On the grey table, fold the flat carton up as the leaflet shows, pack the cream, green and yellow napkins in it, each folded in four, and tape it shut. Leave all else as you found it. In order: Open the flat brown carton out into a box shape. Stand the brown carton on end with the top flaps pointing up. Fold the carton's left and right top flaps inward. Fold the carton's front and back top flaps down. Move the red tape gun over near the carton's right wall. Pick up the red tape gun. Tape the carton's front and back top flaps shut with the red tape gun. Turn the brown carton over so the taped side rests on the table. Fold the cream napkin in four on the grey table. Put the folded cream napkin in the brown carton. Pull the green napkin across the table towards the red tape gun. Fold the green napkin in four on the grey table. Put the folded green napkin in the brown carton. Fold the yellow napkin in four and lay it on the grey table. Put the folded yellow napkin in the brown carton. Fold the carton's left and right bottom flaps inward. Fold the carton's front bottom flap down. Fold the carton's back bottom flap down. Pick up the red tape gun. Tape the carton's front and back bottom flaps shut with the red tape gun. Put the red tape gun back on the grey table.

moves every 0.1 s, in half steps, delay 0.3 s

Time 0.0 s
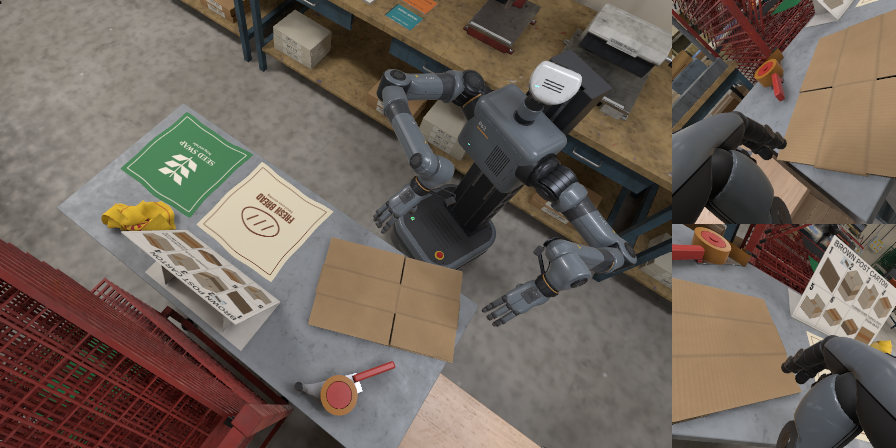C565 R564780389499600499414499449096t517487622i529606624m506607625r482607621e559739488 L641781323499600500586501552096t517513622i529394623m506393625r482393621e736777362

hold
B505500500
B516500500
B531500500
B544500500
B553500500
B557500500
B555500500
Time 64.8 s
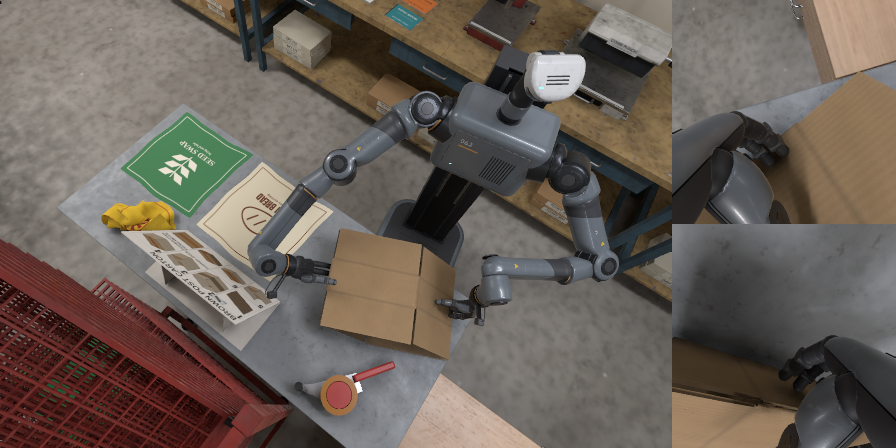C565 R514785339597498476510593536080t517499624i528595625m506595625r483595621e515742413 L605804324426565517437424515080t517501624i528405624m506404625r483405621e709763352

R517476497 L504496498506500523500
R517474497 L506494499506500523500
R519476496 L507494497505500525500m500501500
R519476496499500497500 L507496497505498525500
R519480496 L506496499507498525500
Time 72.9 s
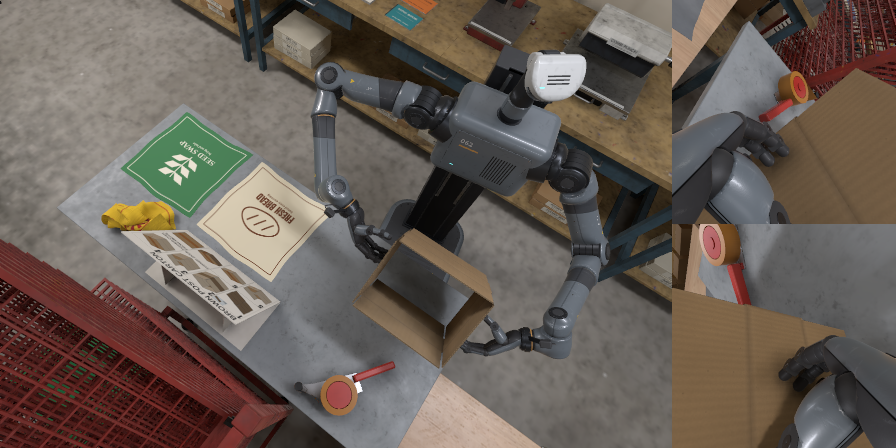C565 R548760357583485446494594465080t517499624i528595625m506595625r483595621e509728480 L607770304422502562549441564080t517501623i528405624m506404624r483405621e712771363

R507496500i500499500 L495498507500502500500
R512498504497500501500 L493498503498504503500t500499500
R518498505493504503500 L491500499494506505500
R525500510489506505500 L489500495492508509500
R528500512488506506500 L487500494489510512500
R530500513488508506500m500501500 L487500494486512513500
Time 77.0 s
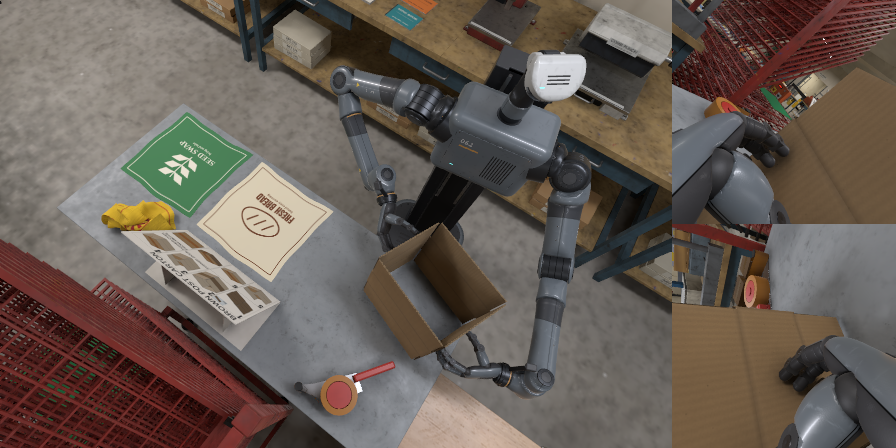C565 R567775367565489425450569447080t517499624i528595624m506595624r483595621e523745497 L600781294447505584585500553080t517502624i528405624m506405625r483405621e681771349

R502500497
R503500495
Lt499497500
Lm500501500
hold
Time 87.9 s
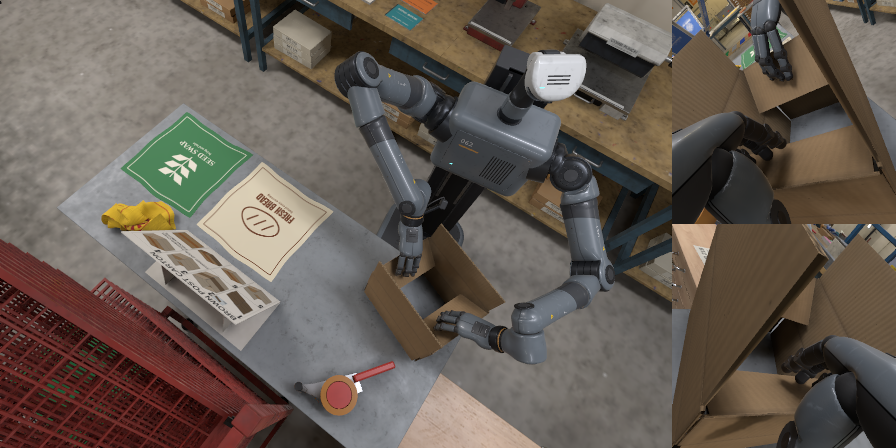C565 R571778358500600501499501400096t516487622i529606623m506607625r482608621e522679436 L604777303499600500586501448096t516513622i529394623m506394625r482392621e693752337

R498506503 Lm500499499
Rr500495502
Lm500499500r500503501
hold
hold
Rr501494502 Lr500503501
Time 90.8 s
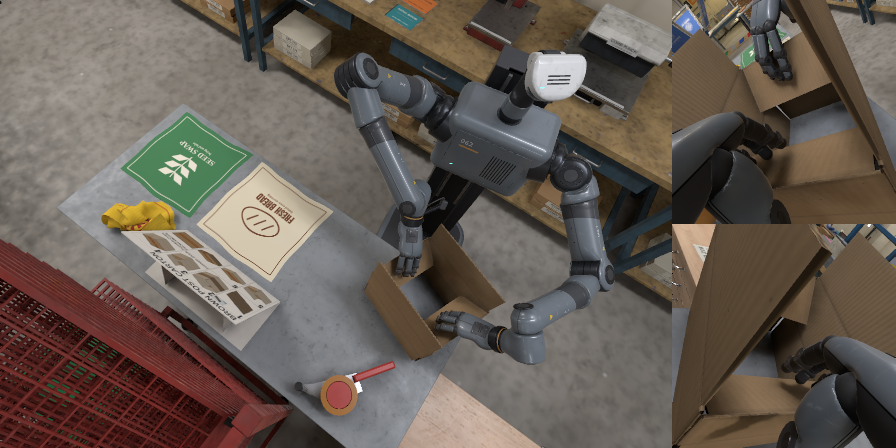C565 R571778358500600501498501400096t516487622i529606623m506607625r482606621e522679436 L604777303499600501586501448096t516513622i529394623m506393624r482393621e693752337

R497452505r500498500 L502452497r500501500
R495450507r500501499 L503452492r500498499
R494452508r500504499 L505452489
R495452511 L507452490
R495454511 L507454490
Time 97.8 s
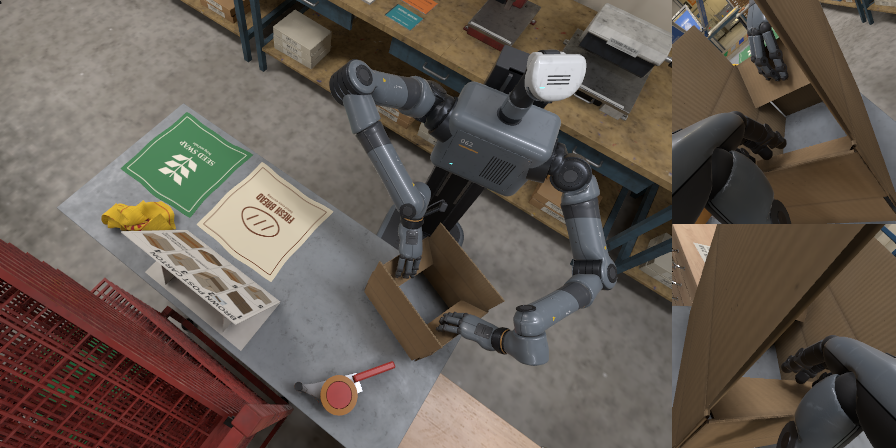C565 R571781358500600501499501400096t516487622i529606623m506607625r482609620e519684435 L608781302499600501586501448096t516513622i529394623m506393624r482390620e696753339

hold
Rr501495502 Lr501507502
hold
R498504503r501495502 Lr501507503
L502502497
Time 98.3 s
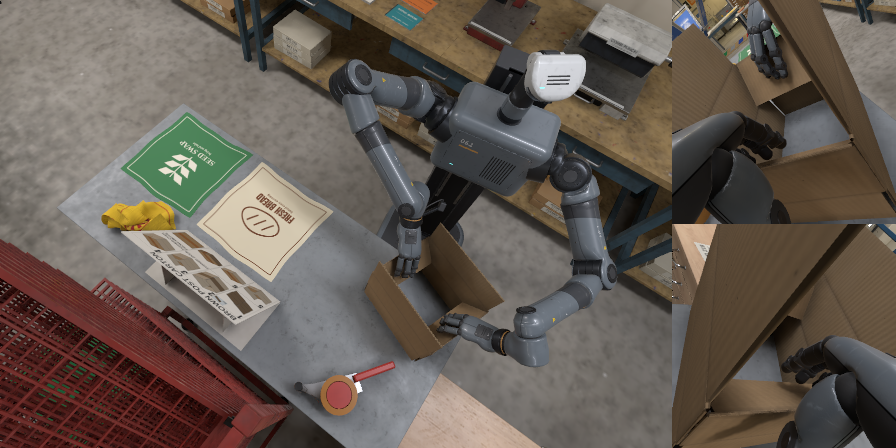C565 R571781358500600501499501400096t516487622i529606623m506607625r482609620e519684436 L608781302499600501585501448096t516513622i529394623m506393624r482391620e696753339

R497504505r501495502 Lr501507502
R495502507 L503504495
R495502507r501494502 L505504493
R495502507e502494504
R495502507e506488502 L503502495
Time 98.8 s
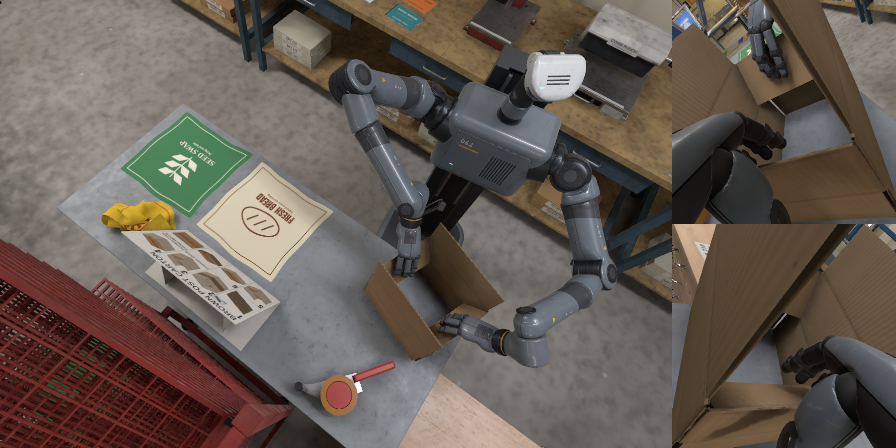C565 R570781359500600501499501400096t516487622i529606623m506607625r482608621e519684436 L608781302499600501585501448096t516513622i529394623m506393624r482393621e696753339

R497502505e507488500
Rr501494501e504492501 L503500495
R495500504
hold
hold
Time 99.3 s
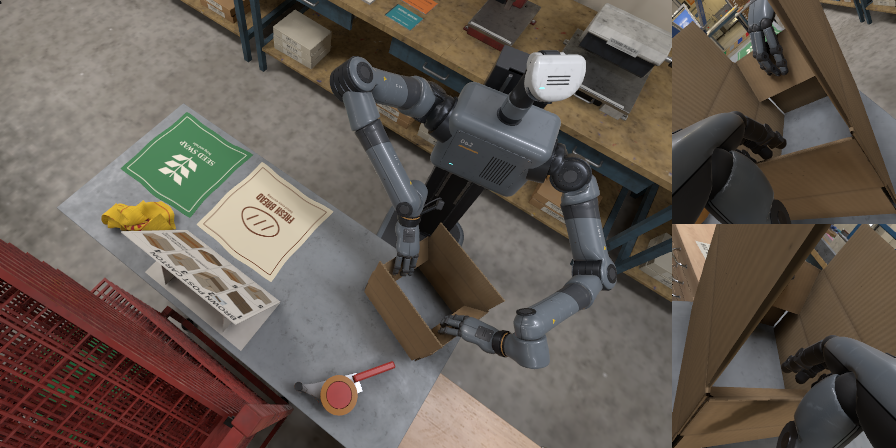C565 R569782360500600502499502400096t516487622i529606623m506607625r482607621e520682437 L608781301499600501585501448096t517513622i529394623m506393624r482393621e696753338

R499498502
Rr500496501
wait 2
R507494490 L494494505
R515486481e504500483 L486486517
R518472474r500497500e501504488 L483472525
R517458473e497504498 L485458526r500503500
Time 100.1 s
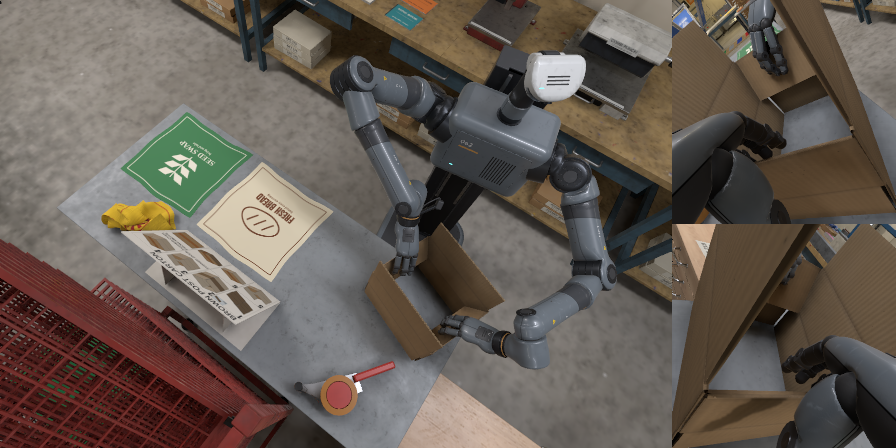C565 R569782360500600502499502400096t516487622i529606623m506607625r482606621e520682436 L608781301500600501585501448096t516513622i529394623m506393624r482393621e695753338

R508448481e500494510 L495446518
R497442491r500499500e505478525 L505440511r500501500
R492440497r500501500e503480534 L512438508
R491438499r500503500 L512438504r500497500
R491440499 L512440504r500496499
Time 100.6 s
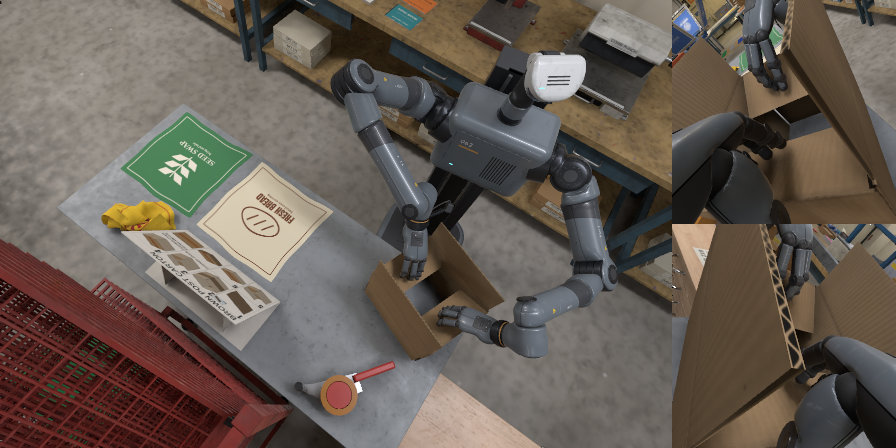C565 R573772354500600502498502400096t516487622i529606623m506607625r482604621e521681437 L605771307500600500586500448096t517513622i529394623m506393624r482397622e695749337

R489440498r500502500 L512440504
R491442496 L512442504
R490440493 L513442506
R488442492 L514440507
R486444493 L514442507
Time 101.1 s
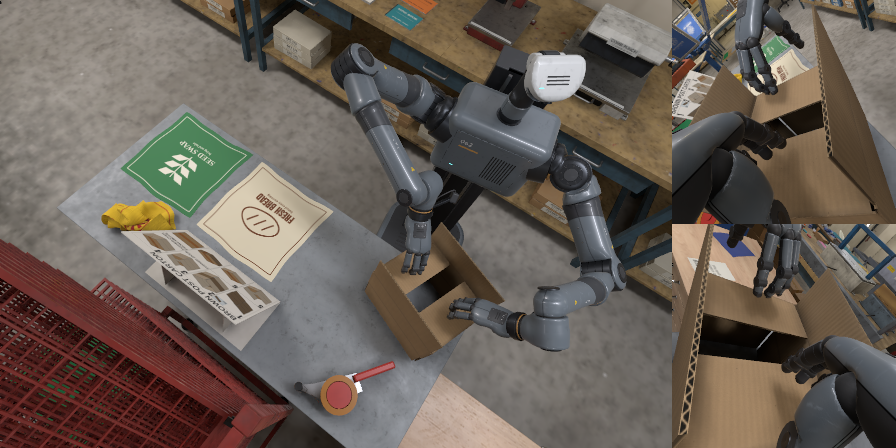C565 R570755354500600502498502400096t516487622i529606623m506607625r482607621e520679446 L609755308500600500586500449096t517513622i529394623m506393624r482393621e696743335

R488452492500498500500 L510452507
R490462493 L508464506
R493474495 L505472503
R495480497 L506480502
R497490498 L503490502
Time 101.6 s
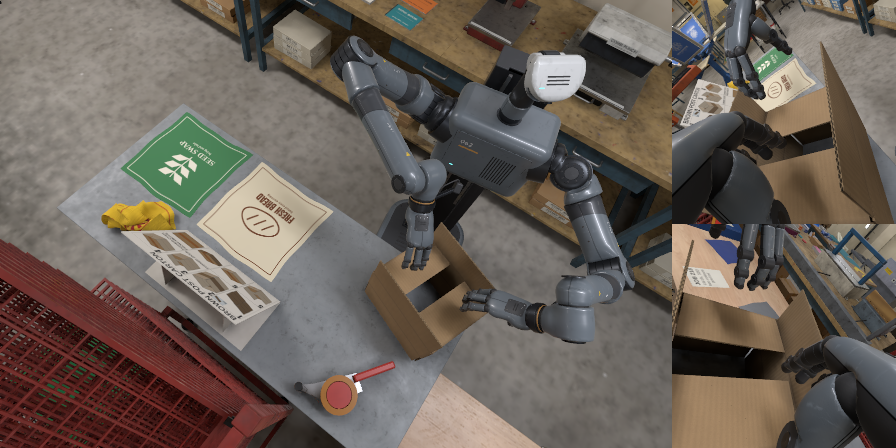C565 R567741352500600502499502400096t516487622i529606623m506607625r482607621e520678449 L612740310500600500586500448096t516513622i529394623m506393624r482393621e696738333

hold
hold
hold
hold
hold
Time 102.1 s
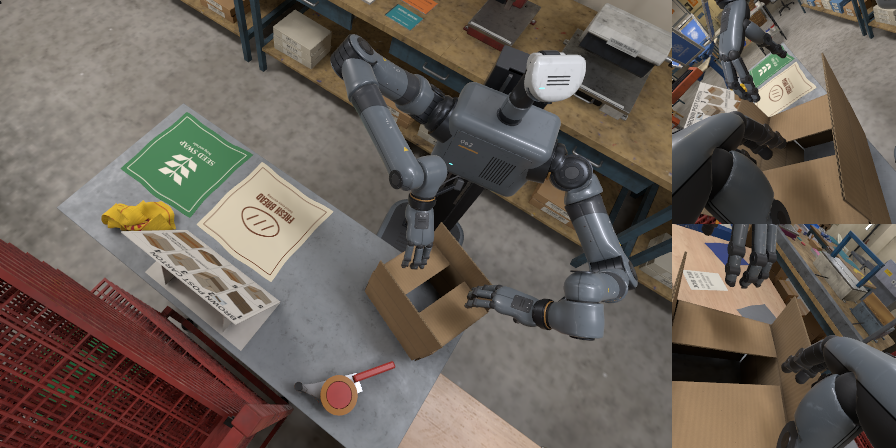C565 R566737351500600502499502400096t516487622i529606623m506607625r482607621e520678450 L613737310500600500586500449096t516513622i529394623m506393624r482393621e696737333

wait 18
L502500501
R492498494e494508498 L509500511500498500500
R481498489 L517500524500496500500e529498510
R470498484 L528500537500494500500
R465498481 L536498547500492500500
R463498479 L538500551500490500500
R464500478 L536500549500490500500
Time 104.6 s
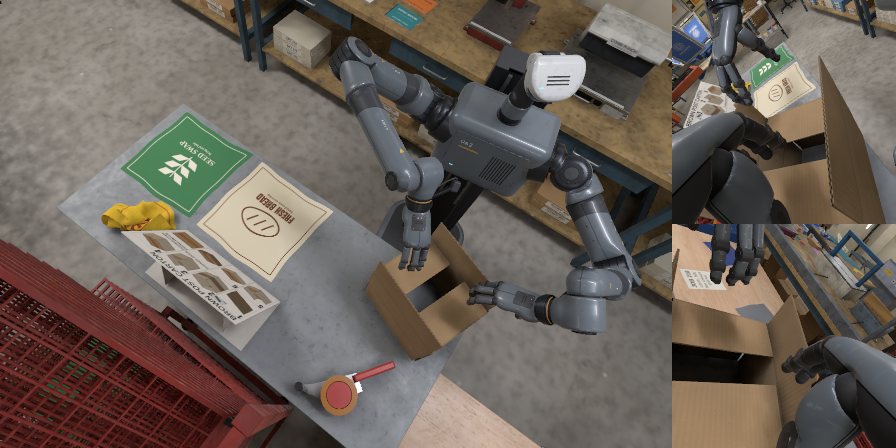C565 R562737349500600502499502400096t516487622i529606623m506607625r482607621e519679449 L616737315500600500587500451096t516513622i529394623m506393624r482393621e702737335

R464500478 L538500548501490498500
R463498477 L538500548501490498500
R463498477 L536500549501488498500
R466500479 L535500548500486500500
R469502481e503496492 L533502547502484501500
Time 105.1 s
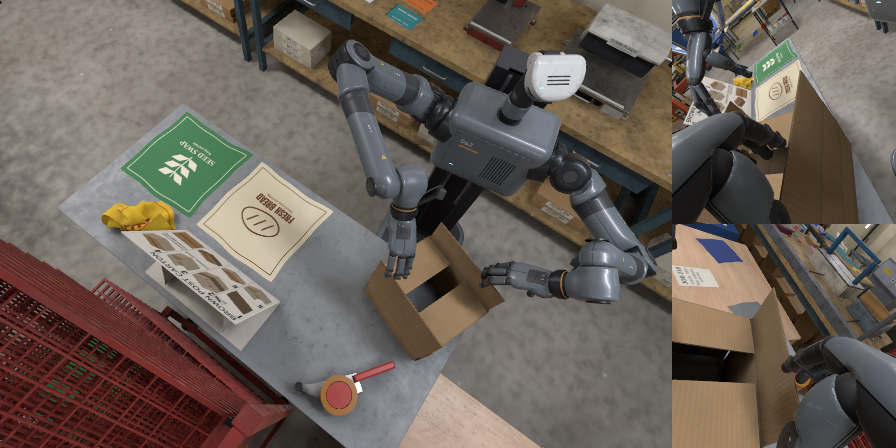C565 R552737343500600502499502400096t516487622i529606623m506607625r482607621e518681447 L626737328500600500591500460096t516513622i529394623m506393624r482393621e716738343

R475508483 L530508545503484499500
R487524486 L517526536501488498500
R497542491 L502542526
R502544494 L494542515
R503536495 L493532510e535456524
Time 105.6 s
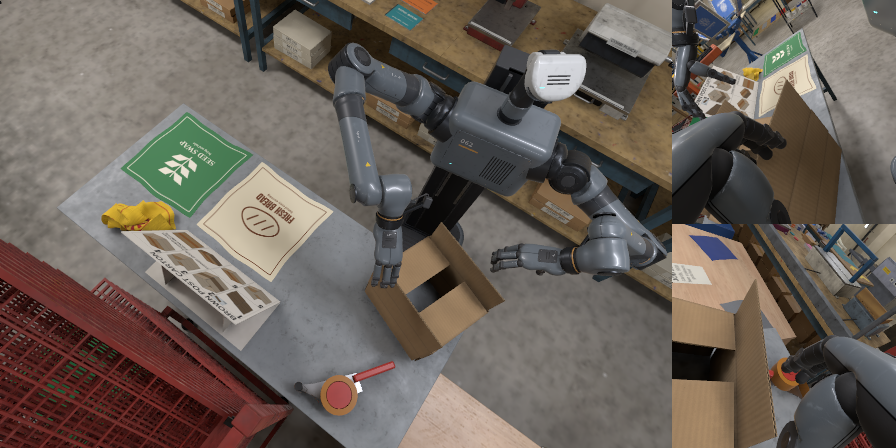C565 R545739338500600502499502400096t516487622i529606623m506607625r482607621e518681445 L634740340500600500596500472096t517513622i529394623m506393624r482393621e726741354

R506526495 L494526508e555384533
R507518497 L495520507e548374533
R503512499 L497514505e523410523
R500508500 Le508458510
hold
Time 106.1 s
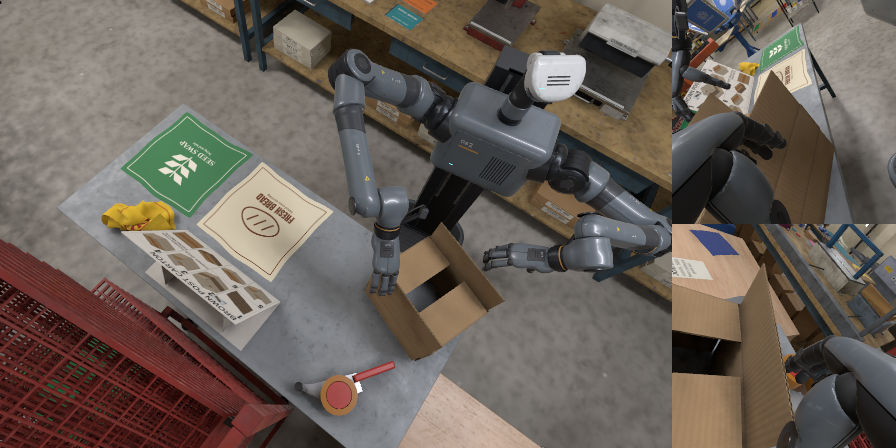C565 R547748336500600502499502400096t516487622i529606623m506607625r482607621e518682441 L633748344501600500596500472096t517513622i529394623m506393624r482393621e735726361

R501500498
hold
hold
hold
hold
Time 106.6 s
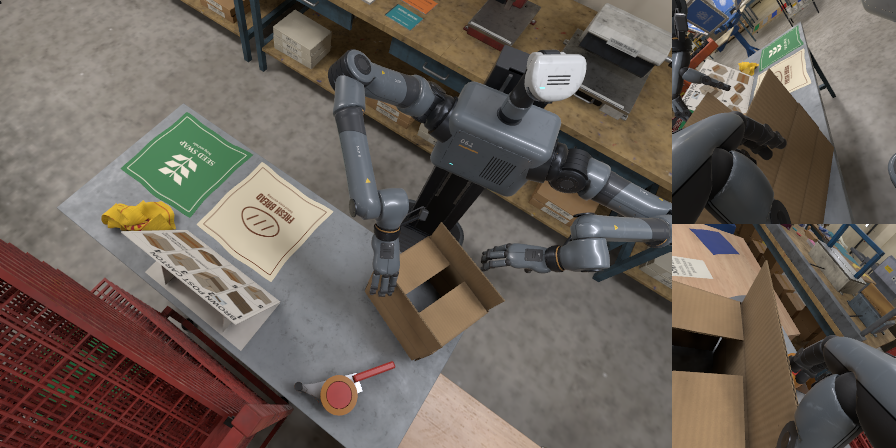C565 R547749336500600502499502400096t516487622i529606623m506607625r482607621e518681441 L632749343500600500596500472096t517513622i529394623m506393624r482393621e736720363

hold
R503498502 L497500498
R508498506 L493500495
R512500508 L489500495
R512500508 L486500493
R513500509 L486500493e491482489
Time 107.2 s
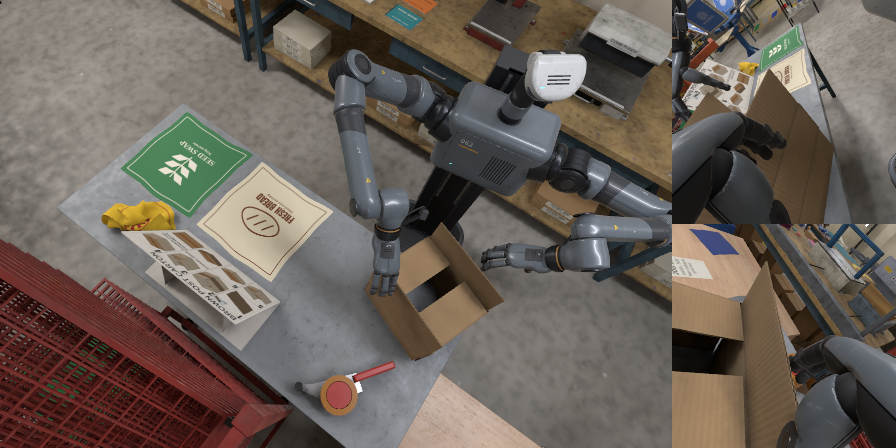C565 R547749336500600502499502400096t516487622i529606623m506607625r482607621e519681441 L632749343500600500596500472096t517513622i529394623m506393624r482393621e736719362

R513500509 L487500491e491484489
R515500510 L487500491e491488489
R516500509 L487500491e489492488
R516500509 L487500491
R514500507 L485500490r500498500
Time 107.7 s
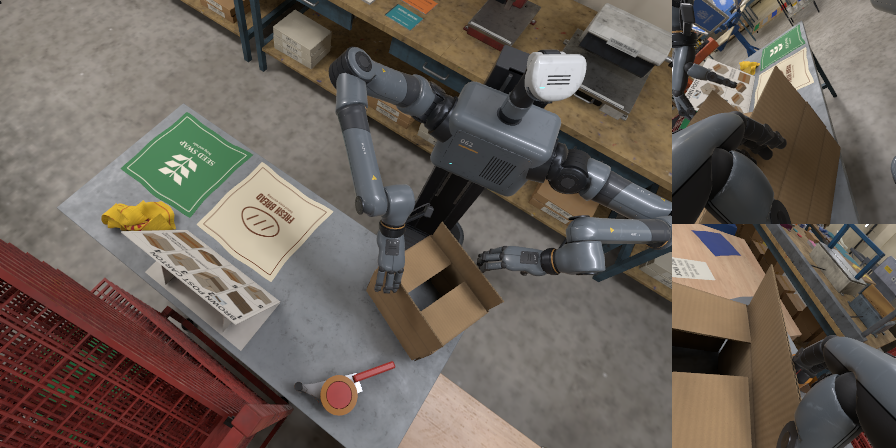C565 R550749338500600502498502400096t516487622i529606623m506607625r482607621e519680442 L629749341500600500596500472096t517513622i529394623m506393624r482393621e734716360

R516500509 L484500491r500496499
R516500509 L484502491r499494499
R518500510 L484502491r499492498
R518502510 L486504493r499491498
R518504510 L486504493r499489497
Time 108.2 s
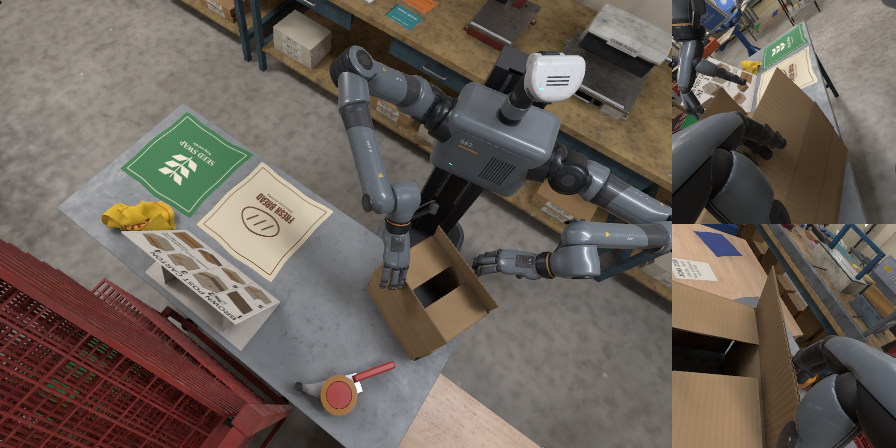C565 R554749341500600502498502400096t516487622i529606623m506607625r482607621e519680443 L625749339500600500596500472096t517513622i529394623m506393624r483398622e730717355

R519504508 L484506491r499488496
R519506508 L484506491r499487496
R519508508 L486506493r499486495
R516508509 L487506494r499486495
R514506507 L489506495r499487495
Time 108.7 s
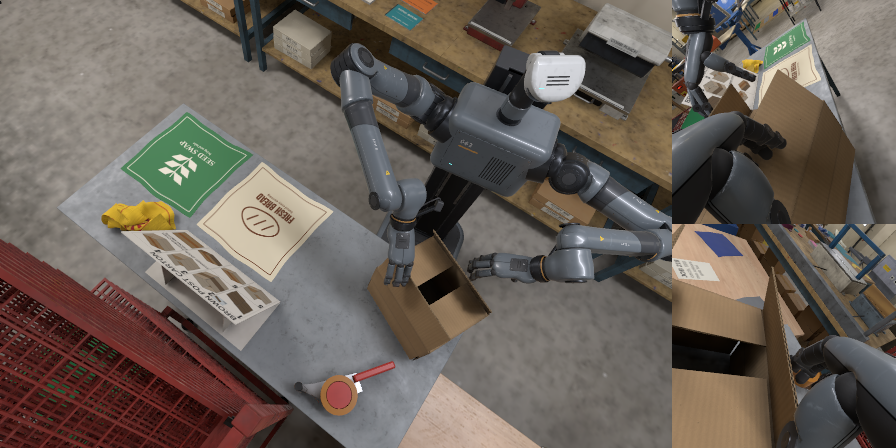C565 R557750343500600502497502400096t516487622i529607623m506607625r482607621e520679444 L621750337500600500596500473096t517513622i529394623m506393624r483398623e727721350

R511504505i500498501 L492506494r499489496
R511504502 L493502495
hold
L498502499
Ri500498501 Lr499494498
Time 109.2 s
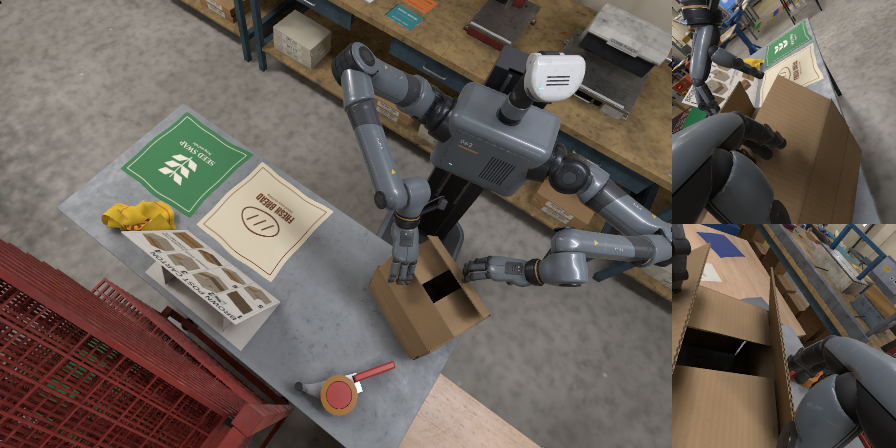C565 R560751345500600502497502400096t516487622i529607623m506607625r482607621e520679444 L619751335500600500596500472096t517513622i529394623m506393624r482391620e725723349

hold
Lr500495499
Lr500496499
Ri500497501
Lr500497499
hold
Lr500498499
hold
Lr500498499
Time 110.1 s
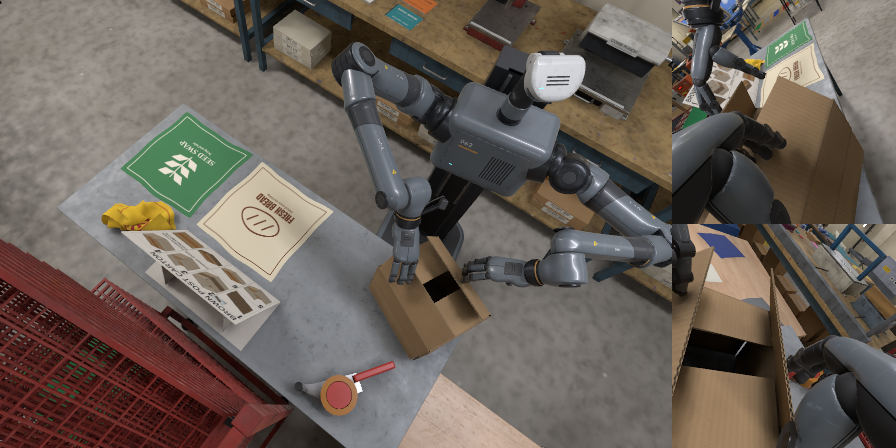C565 R560751345500600501497501400096t516487622i529606623m506607625r482607621e520679444 L618751335500600500596500472096t516513622i529394623m506393624r482390621e725723348

Lr500498499
hold
Lr500499499
hold
Lr500499500
Ri500497500
hold
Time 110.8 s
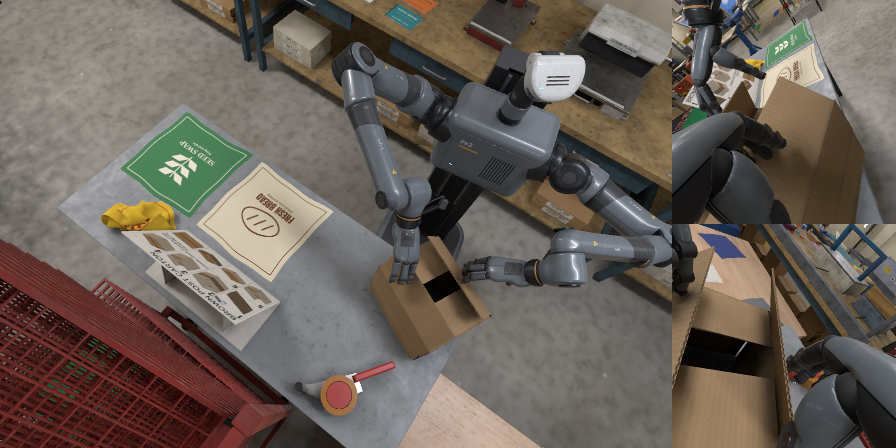C565 R560751345500600501498501400096t516487622i529606623m506607625r482607621e520679444 L618751335500600500596500472096t517513622i529394623m506393624r482392620e725723348

hold
Ri499494502
Ri499491503
Ri499489504
Ri499490503
Ri499492502
hold
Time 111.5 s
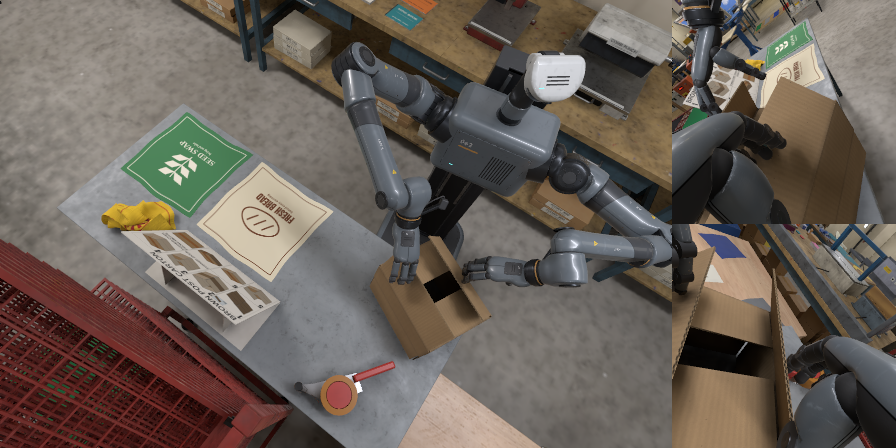C565 R560751344500600501498501400096t516487622i529603624m506607625r482607621e520679444 L618751335500600500596500472096t517513622i529394623m506393624r482393621e725723348

Lr500499500
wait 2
R505506503
R510506507 L497504501
R515506510
R518506510 L496504499
R520508509 L494506498
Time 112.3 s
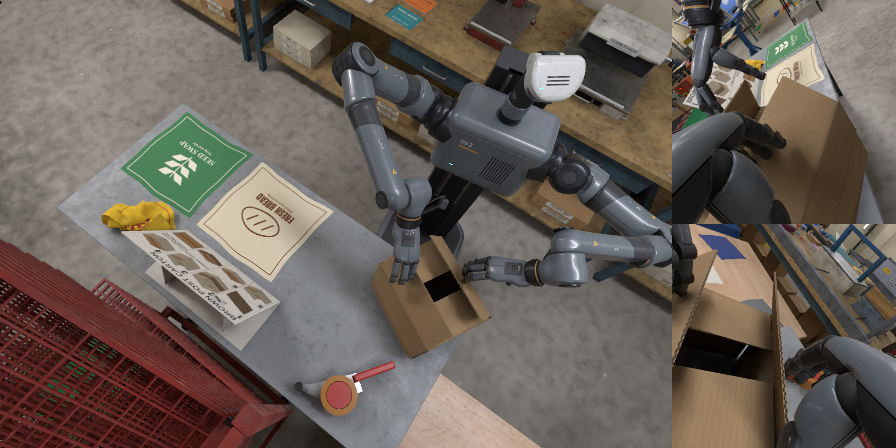C565 R561751345500600501498501400096t516487622i528600625m506607625r482607621e520678444 L618751335499600500596500472096t517513622i529394623m506393624r482393621e725723348

R520510509 L494508498r500495499
R522512508 L491510499r499493498
R522512508 L489512498
R520514506 L488514496r499492497
R517518507i500498500 L487514494r499492497
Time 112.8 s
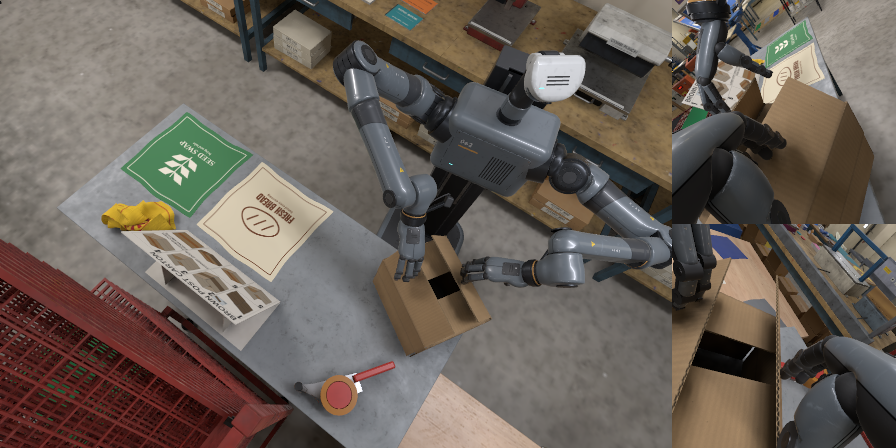C565 R564752347500600501498501400096t516487622i528597626m506607625r482607621e521677444 L617752335500600500596500472096t517513622i529394623m506393624r482397622e724724348

R514520505 L487516494r499492497
R514520505 L487518494
R511522505i500496501 L489520495
R511522505 L489520495
R511524505e499502484 L489520495r500496499
